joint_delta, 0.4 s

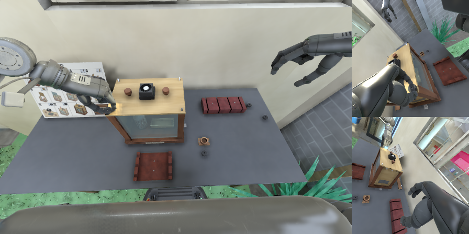R joints 106 90 -80 109 124 -70 -33, 382 -344 372, 12 17 -98, 56 80 21, 61, tips 15 9 125, 24 84 125, 6 84 126, -10 40 66, -22 39 60. L joints 89 75 -75 123 114 -68 -32, 349 220 274, 0 0 -100, -21 98 0, 9, tips 16 -29 124, 15 -64 125, 6 -44 65, -9 -41 58, -21 -40 52. Torso joints 279. Base. Head -2 54. Camera 87 -4 616, 55 -2 -84, -3 -100 0

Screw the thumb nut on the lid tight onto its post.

R498501498501500502498499t500500500i500500500m500499500r500500499l501500499 L495448499431578413304491t501473490i505528488m500500499r499499499l500499499 T501 B500500500 E500500
